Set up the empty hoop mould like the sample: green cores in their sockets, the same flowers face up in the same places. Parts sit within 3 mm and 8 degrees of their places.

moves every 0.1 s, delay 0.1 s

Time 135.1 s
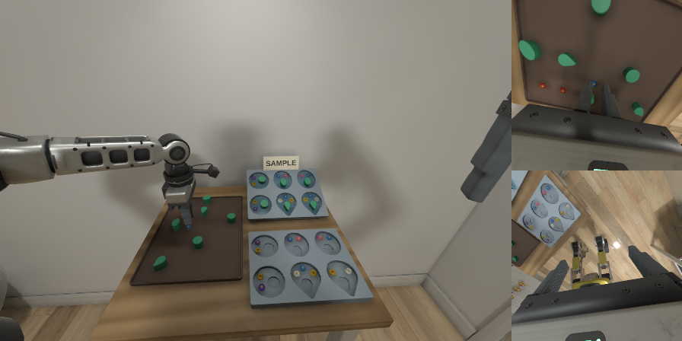C529 R564528280500600500590500456110e605489223 L451599353500600500510500401017e397530306

hold
hold
hold
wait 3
L500505500500500500506
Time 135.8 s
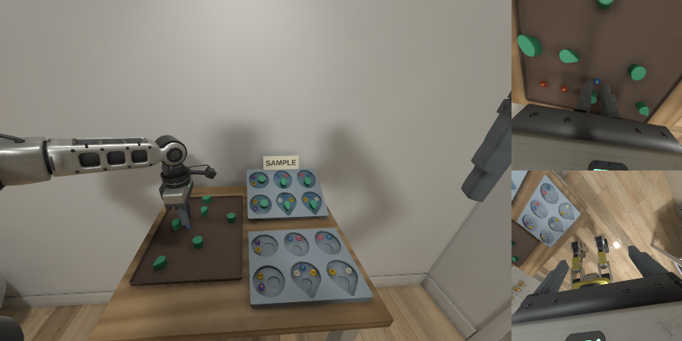C529 R564527280500600500590500456110e605489223 L449600354500600500510500400017e397531306

L500511500
L500514500
L500513500
L500509500
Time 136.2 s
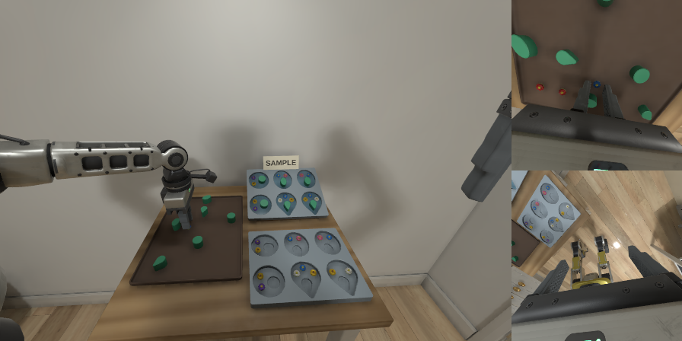C529 R564527280500600500590500456110e605489223 L450604353500600500510500400023e397532306

L500506500
hold
hold
hold
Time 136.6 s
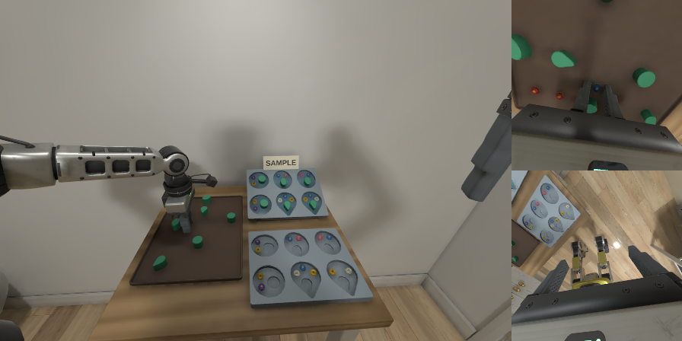C529 R564527280500600500590500456110e605489223 L449607354500600500510500401023e398532307

L501500500500500500490
hold
L500500500
hold
hold
